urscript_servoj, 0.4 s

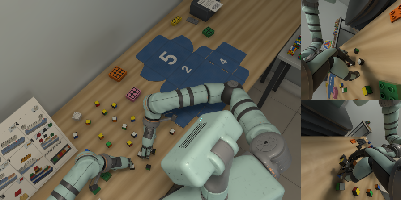R joints 75 36 -64 100 129 -83 -37, 386 20 56, -3 5 -100, -65 75 6, 50, tips 13 11 104, 21 73 105, 6 73 105. L joints 41 69 -40 130 109 -60 -46, 380 135 58, 29 -20 -94, 35 93 -9, 19, tips 12 -18 104, 13 -61 106, 5 -37 62. Torso joints 184. Base. Camera -49 246 1185, 47 -26 -84, -49 -87 -1
servoj([1.3034, 0.6304, -1.1254, 1.7443, 2.2554, -1.4500, -0.6446]) # right
rq_move(97) # right
set_thumb([0.013, 0.011, 0.104]) # right
set_index([0.021, 0.073, 0.105]) # right
set_middle([0.006, 0.073, 0.105]) # right
servoj([0.7091, 1.2114, -0.7061, 2.2636, 1.9073, -1.0465, -0.8084]) # left
rq_move(196) # left
set_thumb([0.012, -0.018, 0.104]) # left
set_index([0.013, -0.061, 0.106]) # left
set_middle([0.005, -0.037, 0.062]) # left
set_torso([0.184])
set_base([0.000, 0.000, 0.0000])

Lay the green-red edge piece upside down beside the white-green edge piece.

servoj([1.2604, 0.5926, -1.1597, 1.7927, 2.1821, -1.4237, -0.6497]) # right
rq_move(144) # right
set_thumb([0.018, 0.055, 0.087]) # right
set_index([0.018, 0.049, 0.101]) # right
set_middle([0.005, 0.049, 0.098]) # right
rq_move(197) # left
set_thumb([0.012, -0.017, 0.104]) # left
set_index([0.012, -0.061, 0.106]) # left
set_base([0.000, 0.000, -0.0002])
